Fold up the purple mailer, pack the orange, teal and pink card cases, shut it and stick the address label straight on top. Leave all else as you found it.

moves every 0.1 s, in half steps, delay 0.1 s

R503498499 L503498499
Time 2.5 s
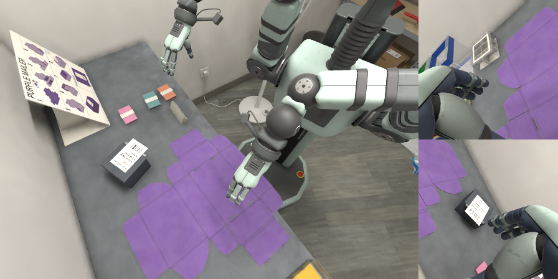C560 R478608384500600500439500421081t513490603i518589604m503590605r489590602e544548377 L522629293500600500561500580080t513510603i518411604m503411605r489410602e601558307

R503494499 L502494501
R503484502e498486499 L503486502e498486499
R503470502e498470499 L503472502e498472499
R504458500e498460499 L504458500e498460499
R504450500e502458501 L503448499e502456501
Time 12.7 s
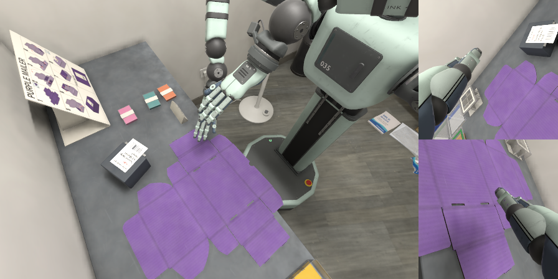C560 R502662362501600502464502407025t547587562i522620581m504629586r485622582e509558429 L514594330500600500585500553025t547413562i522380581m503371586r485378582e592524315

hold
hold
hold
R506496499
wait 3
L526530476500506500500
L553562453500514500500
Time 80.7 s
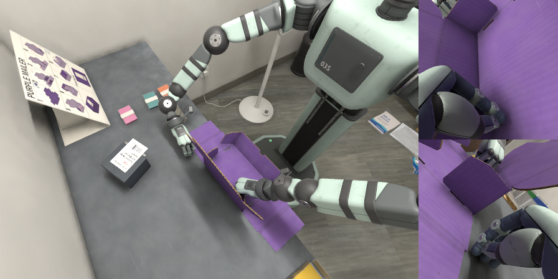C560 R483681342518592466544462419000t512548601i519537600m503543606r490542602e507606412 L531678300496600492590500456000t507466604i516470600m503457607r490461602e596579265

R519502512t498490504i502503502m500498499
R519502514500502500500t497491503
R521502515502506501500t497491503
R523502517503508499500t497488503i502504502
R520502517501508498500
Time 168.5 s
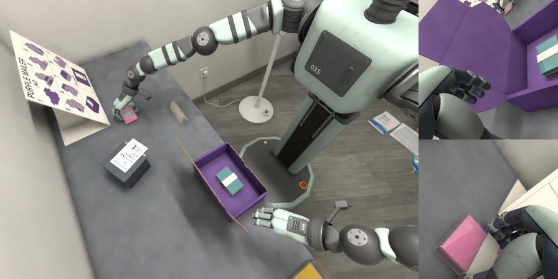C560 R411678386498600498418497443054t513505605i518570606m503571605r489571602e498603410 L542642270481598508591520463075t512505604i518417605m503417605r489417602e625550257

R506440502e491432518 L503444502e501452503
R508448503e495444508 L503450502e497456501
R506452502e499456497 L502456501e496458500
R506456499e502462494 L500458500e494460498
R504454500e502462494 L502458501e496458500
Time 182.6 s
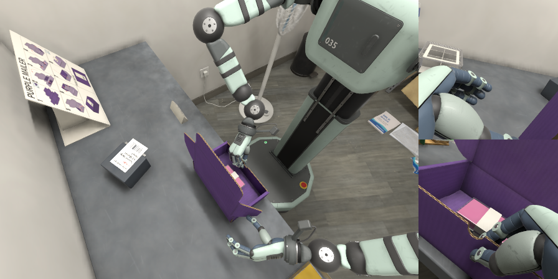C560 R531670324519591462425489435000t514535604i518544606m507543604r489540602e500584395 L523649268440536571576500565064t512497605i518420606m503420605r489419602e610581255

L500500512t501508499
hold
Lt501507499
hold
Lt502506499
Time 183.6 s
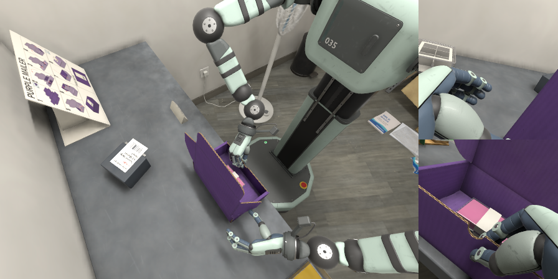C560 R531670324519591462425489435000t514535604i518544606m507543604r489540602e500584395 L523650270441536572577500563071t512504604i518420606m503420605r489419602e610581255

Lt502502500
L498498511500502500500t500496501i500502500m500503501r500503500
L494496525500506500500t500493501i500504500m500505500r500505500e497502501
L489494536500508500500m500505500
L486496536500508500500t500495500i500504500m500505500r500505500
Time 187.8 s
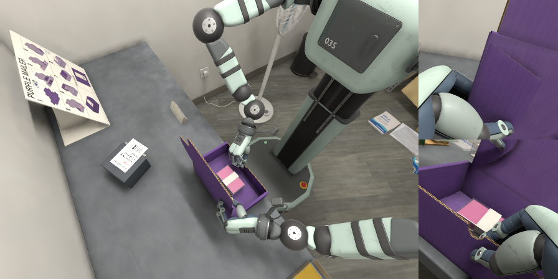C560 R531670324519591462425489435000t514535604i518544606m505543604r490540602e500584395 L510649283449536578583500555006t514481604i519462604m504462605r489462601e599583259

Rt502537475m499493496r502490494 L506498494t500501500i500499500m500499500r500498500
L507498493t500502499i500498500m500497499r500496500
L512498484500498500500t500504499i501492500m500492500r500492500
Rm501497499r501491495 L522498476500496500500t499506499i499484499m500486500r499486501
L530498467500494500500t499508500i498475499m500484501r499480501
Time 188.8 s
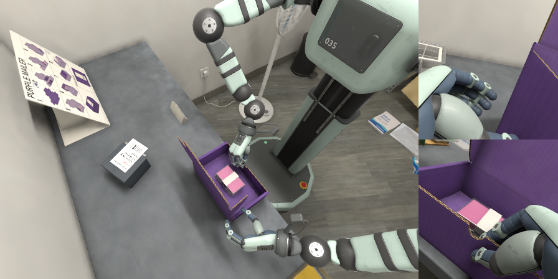C560 R531670324519591462425489435000t513535604i518544606m503543604r489540602e500584395 L519649272444536575580500560043t512494604i518438605m504440605r489438602e608581255

Rm501497498r501491495 Lt500496500
Ri496474484m501496498r498497497 Lt500496500
Lt500497500
Rr502490494 Lt500497500
Rt500522490i498484493m500497499r501494497 L511498505496498502500t500497500i500502500m500502500r500502500
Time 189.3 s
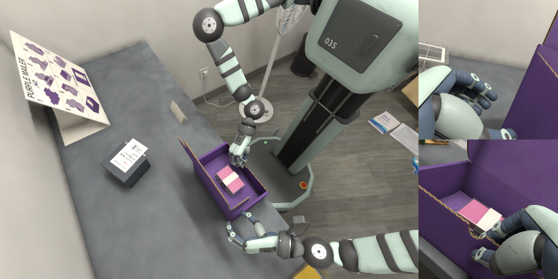C560 R531670324520591462425489435000t514535604i518545606m503544605r490542601e500584395 L520649271444536574580500561036t513487604i518438605m504439605r489438602e608581255

R502510504t500502500i500498500m500499500r499499500 L533494511492494505500t500495500i500503500
R502506504t500499500i501500500m500501500r499500500 L556490516489490507500t500495500
R502500504t500499500i501500500r500501500 L570490521485488509500t500495500r500501500
R503486502i500500499m500501499r500501500 L572490524485488509500t501491499i499504500m500502500
R505470503t500500499i500502499 L567490528486492508500t500499500i499500500m499500500
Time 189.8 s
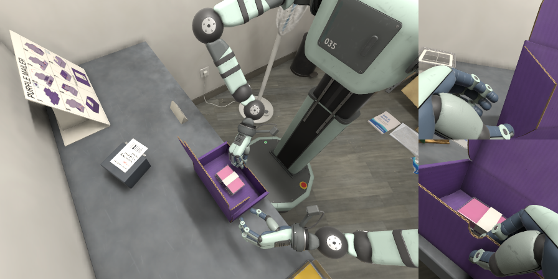C560 R531671324520591463425490435000t514532605i519546606m503545605r489542602e500584395 L530647274437539567575509565029t513482604i518441605m504441605r489440602e616579253

R504458505t500497499i501509500m500505500r500504500 L555492533488506504500t500496499i500502500m500501500e534498498
R503450507t499493499i501513499m500509501r500508500 L540498535486530503500t499502500i500498500m500499500e518490497
R501448506t499488499i500516497m500512501r500511500 L525500535483554501500
R500460504500498500500t499487500i499511498m500512501r500514500 L515500536479568499500
R491470514498488496500t499488501i499509500m500512501r500515500 L507500538475576498500
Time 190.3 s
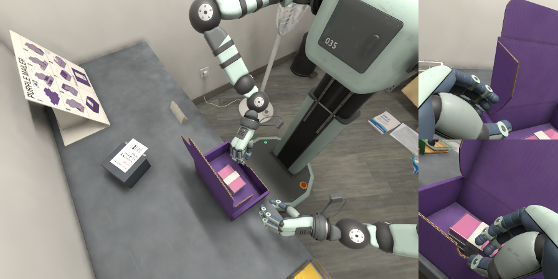C560 R532660325519591463425490435016t513525604i519555605m503553605r489549602e498578398 L543646282447545572585520549025t513479604i518442605m504441605r489440602e623577252

R475474532493470489500t500490501i499508501m500512500r500511501e483458560 L503500540475578498500
R460476548487456483500t500490501i500510501m500512500r500513500 L500500540478568498500
R452480562483446478500t500489500i500511500m500512500r500513500 L500500538485548498500
R447482566482442477500t500488500i500511500m500512500r500514500 L497500534489530495500
R442484570480442476500t500490500i500509500m500510500r500511500 L495500535490508494500
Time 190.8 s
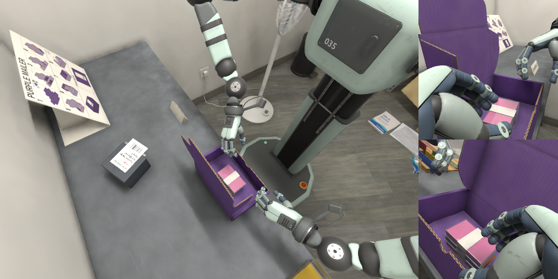C560 R525653333540585465446491416049t513509605i518570606m503571606r489569602e494567415 L546647292496561579597522487026t512480604i517441605m504441605r489440602e607569253

R435486573478446474500i500506500m500506500 L492502540488490493500
R432490570476472478500 L489504547481472493500
R432494563477506481500 L486504552473458490500
R435498551477538481500 L487504554470456491500
R436500538479560477500 L489504547472458492500
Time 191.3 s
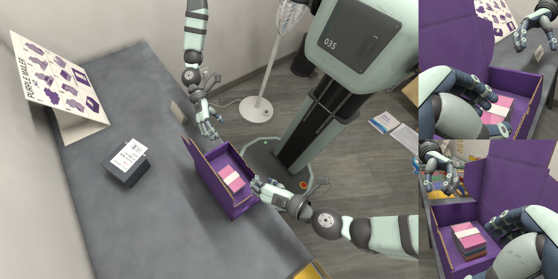C560 R507650351566567465470480406068t513499605i518580606m503580606r489580602e496569431 L542649303492573568599513498026t512480604i517441605m504441605r489440602e602560255

R437502524480572476500 L488504537477462492500
R439502514480576476500 L489506529478464493500
R439502506481576474500 L488508526480468494500
R436502500482576472500 L489508524480470494500
R435500487488562478500e510538492 L492510521483474497500
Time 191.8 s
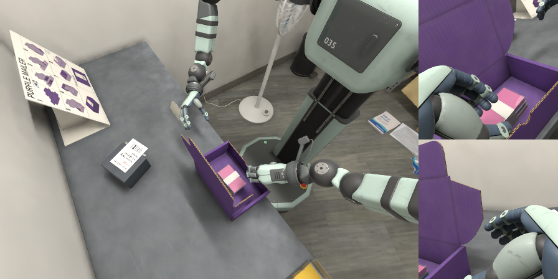C560 R489649356540544419418479448069t513499605i518580605m503580606r489580602e503582445 L538651312478586545595509529026t512480604i517441605m504441605r489440602e594560258

R436500471494542484500e499524478 L495512516488478497500
R436498455500520486500 L499514509492488497500
R439498443502504485500 L501518503
R449496439506496487500 L503522499
R462496440505494489500 L503522499
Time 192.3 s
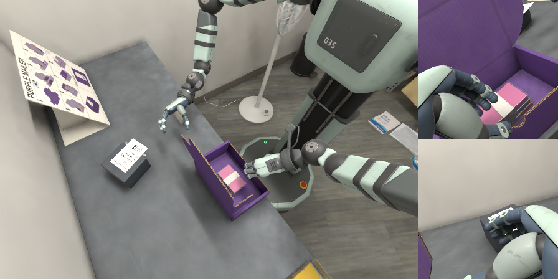C560 R469650345519535408403494478069t513499605i518580605m503580606r489580602e501587436 L536655316475591533590510542026t512480604i517441605m504441605r489440602e585566263

R474496443503494492500 L503518499
R485498448503496495500 L504512500
R495496464 L504506500
R501496484 L503502499
R501498498500500500500
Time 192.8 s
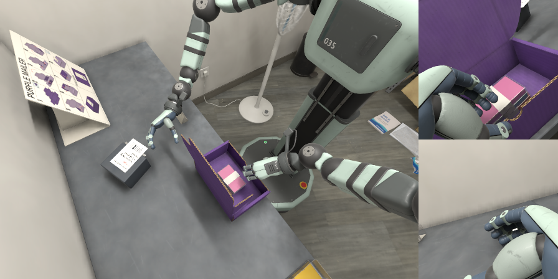C560 R464649333524536410403500474069t513499605i518580605m503580606r489580602e499587427 L536659316475591533590510542026t512480604i517441605m504441605r489440602e584569263

hold
R503500502 Lr500501500
R506500499 L503512502t500497500i500503500m500503500r500505500
R507500497 L505530503499498502500i500504500m500504500r500506500
R509500494500498500500 L508540505i500504500r500506500
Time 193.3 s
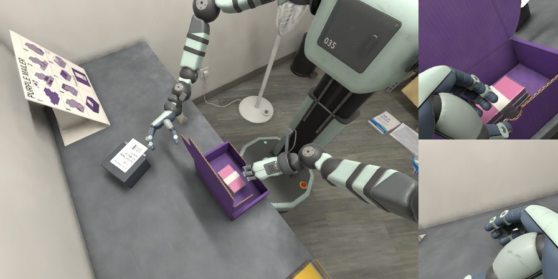C560 R464649332524536410403500474069t513499605i518580605m503580606r489580602e499587427 L536660316475591533590510542026t512479604i517441605m504441605r489442602e584570264

R508500491 L508542505t500497500i500504500m500504500r500506500
R508500491 L505530503i500504500m500504500r500506500
R510500492 L503514502t500497500i500504500m500504500r500506500
R513500491500498500500 Li500504500m500504500r500506500
R511500490 L503500499t500497500i500504500m500504500r500506500
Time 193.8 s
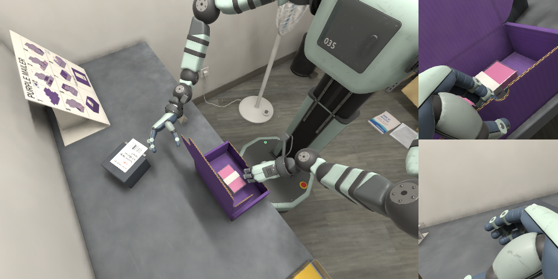C560 R466650330525536410404500473069t513499605i518580605m503580606r489580602e499587425 L537669317474591532590511543014t513475604i517448605m504448605r489452603e583578266

R510500492499498502500 Lt500497500i500505500m500504500r500505500
R509500494499498502500 Lt500497500i500505500m500504500
R508498495500498500500 Lt500497500i500505500m500504500
R508498498500498500500 Lt500497501i500500499m500504501
R509498501500498500500 L503504502t500497500i500499499m500504500
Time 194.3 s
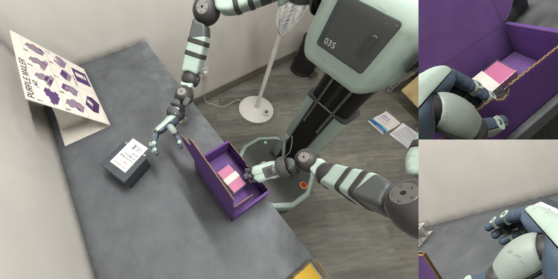C560 R467650328527536411404500471069t513499605i518580605m503580606r489580602e499588424 L537669316474591532590511543005t513471604i517453606m504454605r489457603e583578266

R510498504500496500500 L503510502t500496500m500504500e504512500
R513496506500496500500 L503512502t500495500i500499500m500501499
R516496508500496500500 L504510500t500495500i500499500
R520496510500496500500 Lt500498499i500501500m500502499r500502499
R526498512500494500500 Lt502482492i500509497m500508497
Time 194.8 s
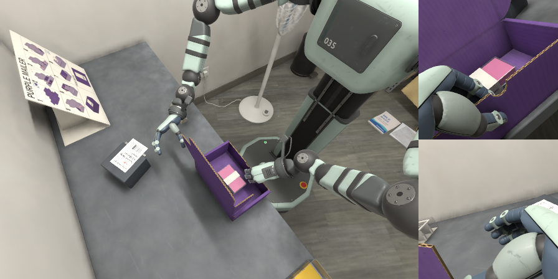C560 R470650330530536412405500468068t513499605i518580605m503580606r489580602e499587426 L538671316474591532590511543001t513467605i517452605m504455605r489457603e583580267

R533500511500490500500 Lt504469481i499518492m501512494
R540500511500488500500t500499499 L502500501502500501500t506463474i499521489m501514492r502507497
R543500506499488502500t500498499e504504512
R543500499499488502500 Lt505464475m501514492
R539502494500490500500t501495499 Li499520489
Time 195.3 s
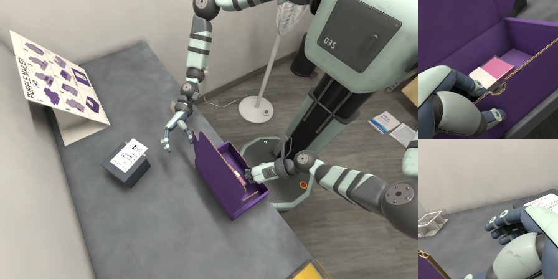C560 R479650332538536415409500459065t512502605i518580605m503580606r489580602e500587429 L538671317474591533590511543000t514464603i517455604m503457605r490459602e583581267

R532502490500490500500t501494499
R525500490
Rt501494500
Rt501494500
hold
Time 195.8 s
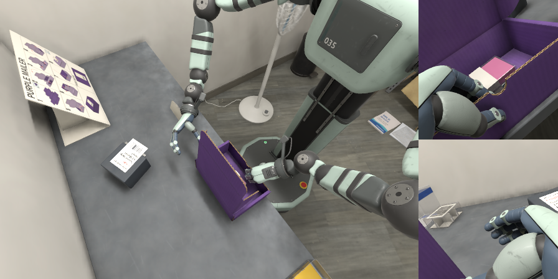C560 R485651331542536417411500454067t512500604i518580605m503580606r489580602e500587428 L538671316474591533590511542000t514465604i518455604m503457605r490459602e583581267

Rt502494499
hold
R507500497500498500500t501498499i500499500m500499500r500498500
R521498490500496500500t501504500i500496500m500496500r500495500
R532494483500494500500t500505500
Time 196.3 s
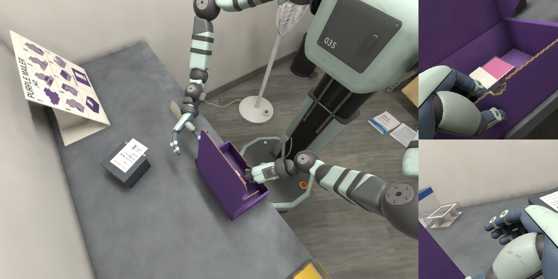C560 R485651331543536417411500454069t512499604i518580605m503580606r489580602e499587428 L538671317474591533590511542000t514465604i518455604m503457605r490459602e583581267

R534494476500494500500t501505500i500496500m500496500r500495500
R529496476t501504500i500496500m500495500r500495500
R524496477500498500500t501504500i500496500m500495500r500495500
R518496478500496500500t501504500i500496500m500495500r500495500
R512498477500496500500t501504500i500496500m500495500r500495500
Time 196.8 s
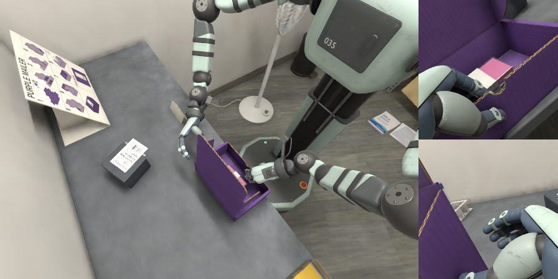C560 R492650326546536419413500450053t512508604i518573605m503573606r489572602e499587425 L537671316474591533590511543000t514465604i518455604m503458605r490460602e583581267

R508498477500496500500t501504500i500495500m500495500r500495500
R506498475500496500500t501504500i500495500m500495500r500495500
R502498478500496500500t501504500i500495500m500494500r500495500
R503498481i500495500m500494500r500495500 Lt503464475r500503498
R502498482t500504500i500499500m500494500r500495500
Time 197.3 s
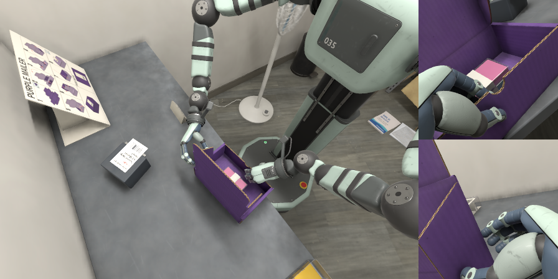C560 R494650320550535421416500446041t512513604i518567605m503566606r489565602e499587420 L537671317473591533590511543000t515465604i518454604m503458605r490462601e583581267

R502500485t500504500i500501500m500494500r500495500 Lt502464475i499521488r500501499
R501500487m500494500r500495500
R500500488t500504500m500494500r500495500 Lr500500501
R499500490t500504500m500494500r500495500
R500500493t500504500m500494500r500495500 Lr500502499
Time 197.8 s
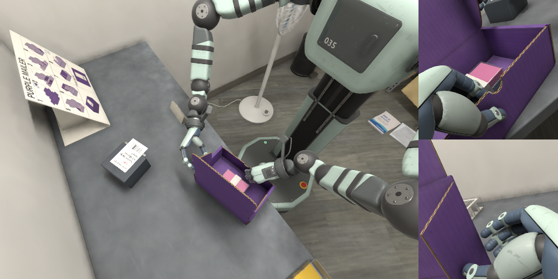C560 R493650316550535421416500446032t512518604i518567606m503557606r489557602e499588417 L537671317473591533590511543000t515464603i516454604m503459604r490463600e583581267

R502500494t500504500m500494499r500495500
R502500494t500504500m500494499r500495500 Lt501465475r500501499
Rt500504500m500494500r500495500
R501498498t500504500m500495500r500495500
Rt501504500m500495500r500495500
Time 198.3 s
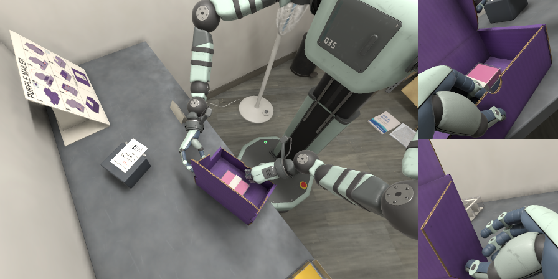C560 R493650314550536421416500446022t512523604i518567606m503548605r489550602e499589415 L537671316473591533590511543000t515464603i516453604m503459604r490464600e583581267

Rt501504500m500495500r500495500
Rt501505500r500495500
Rt500505500 Lt500465476i500523487m501511494
Rt500505500
Rt500505500
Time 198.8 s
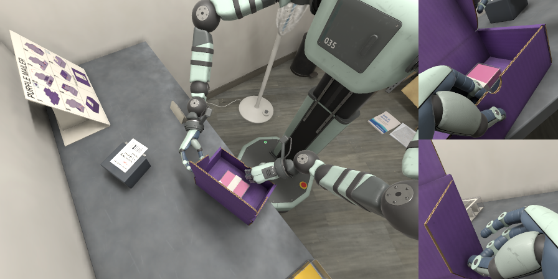C560 R493650314550536421416500446013t512529605i518567606m503542606r489543602e499588415 L537671316473591533590511543000t515464603i516453604m503459605r490464600e583581267

Rt501505500
Rt501505500
Rt501502500i500499500r500506500
Rt501506498i500495500m500498499r500505500
Rt502511496i500492499m501496498
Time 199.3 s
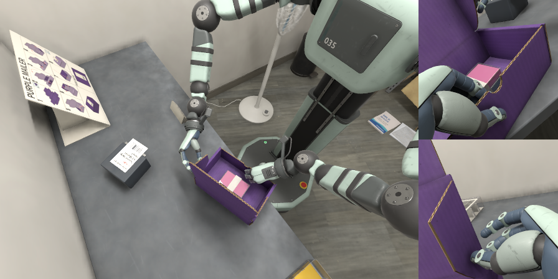C560 R493650314550536421416500446007t512535605i518567606m503542606r489543602e499588415 L537671316473591532590511543000t515464603i517454604m505458605r490464600e583581267

Rt502513494i500491498m501496497r500501500
Ri500493499
Rt500502499i500499500m500498499r500499500 Lt498465476m500511494
Rt499497502i500503501
Rt498493503i500505501m500501501
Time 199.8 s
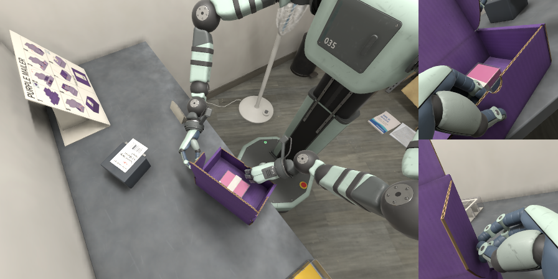C560 R493650314550536421416500446000t515545600i518557604m504540604r489546602e499588415 L537671317473591533590511543000t515464603i517453604m504459605r490464600e583581267

R504496509502498501500t498492503m500503501r500501500 Lm501511493
R506494525504494505500t498485503i500501500m499511501r500507500
R509492539506492509500t499478503i500499500m500516501r500511500
R511492547508490510500t499478502i500498500m500518501r500509500
R515492547510488514500t500481501r500509500 Lt498465476m500510494
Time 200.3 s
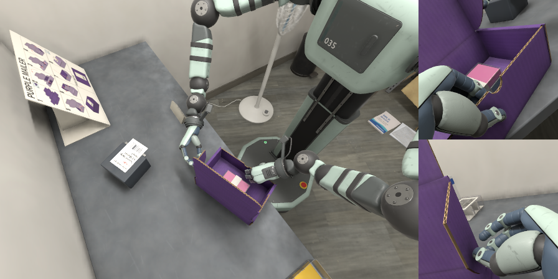C560 R494649320552540425418498443013t513530604i518561605m503551605r489553602e497584421 L538671316473591533590511543000t515465603i517454604m505459605r490464600e583581267

R524494541512488515500t500488500
R539498532514488516500t500497500e497474524
R557502522518488521500t500501500 Lt498465476i499523487m502511493
R570504513520490524500
R573506508521490527500
